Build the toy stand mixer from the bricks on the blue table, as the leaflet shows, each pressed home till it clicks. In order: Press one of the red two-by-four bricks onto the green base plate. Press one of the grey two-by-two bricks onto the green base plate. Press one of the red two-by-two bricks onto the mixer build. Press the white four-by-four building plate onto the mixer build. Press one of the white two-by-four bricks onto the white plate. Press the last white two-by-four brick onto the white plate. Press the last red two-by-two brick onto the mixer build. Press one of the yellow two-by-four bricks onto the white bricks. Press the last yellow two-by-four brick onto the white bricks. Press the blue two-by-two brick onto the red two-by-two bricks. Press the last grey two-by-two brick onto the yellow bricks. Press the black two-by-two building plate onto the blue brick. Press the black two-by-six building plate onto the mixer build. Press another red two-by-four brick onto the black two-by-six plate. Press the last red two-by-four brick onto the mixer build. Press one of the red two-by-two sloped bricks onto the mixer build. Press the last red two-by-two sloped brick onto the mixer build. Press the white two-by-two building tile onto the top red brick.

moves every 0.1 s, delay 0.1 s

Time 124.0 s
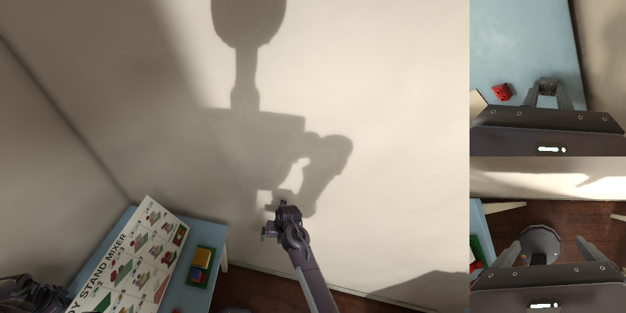C543 R548684317500600500599500489110e561629227 L343715269501600500418500558032e379583245

hold
hold
hold
hold
L501494499
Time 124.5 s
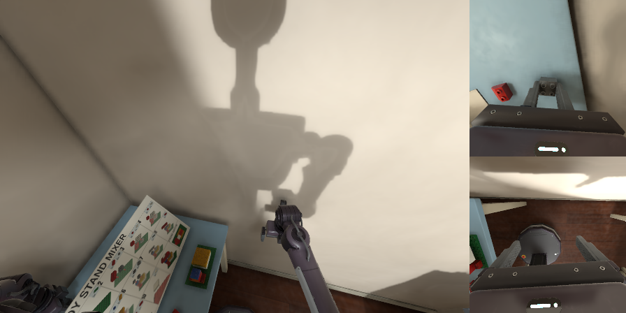C543 R548684317500600500599500489110e561629227 L343715269501600500418500558031e379583245

L502483498500499501500
L505474491
L515472475500499500500
L526476461500498499500
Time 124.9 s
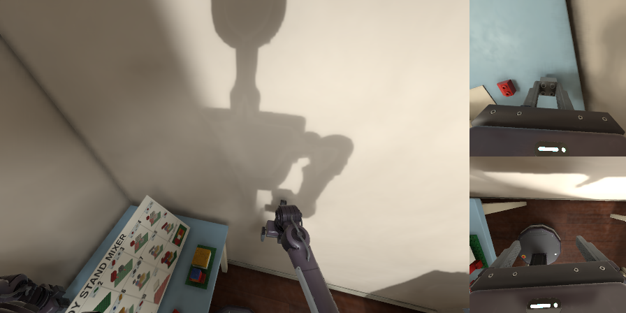C543 R548684317500600500599500489110e561629227 L344709267499600500418499557031e376574244

L535482451500496499500
L539486446501496499500
L542487447501496500500
L546487452500495500500
